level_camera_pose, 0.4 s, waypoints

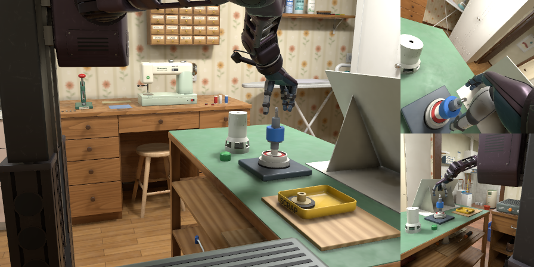R 201 164 973, 0 100 0, 78 0 63, 72, tips 13 -3 105, 20 82 106, 5 82 105, -8 34 55, -18 33 50. Base. Camera 334, 0 23 97, 100 0 0
R550541493500600500578500563072t500500500i500500500m500500500r500500500l500500500 B500500500

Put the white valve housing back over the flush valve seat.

R546531502500600500562500578072i500501500m500499500r500500499l500500501
